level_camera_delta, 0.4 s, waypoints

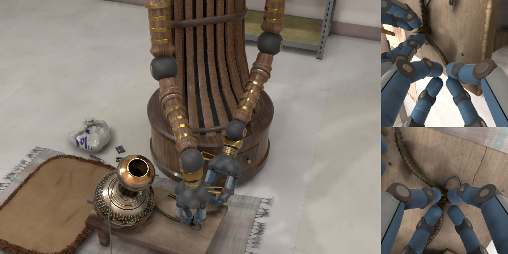R -10 1273 1078, 0 100 0, -79 0 -61, 21, tips 0 -20 178, 20 0 178, 0 20 178, -20 0 178. L 77 1267 1155, -30 65 -69, -46 54 71, 14, tips 0 16 179, 17 0 178, 0 -17 179, -17 0 179. Camera 1474, -1 62 79, 100 1 0

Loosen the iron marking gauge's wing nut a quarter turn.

R501501501500500500484t500509501i492500501m500492501r506500501 L491517491500500500499t500500500i500500500m500500500r500500500
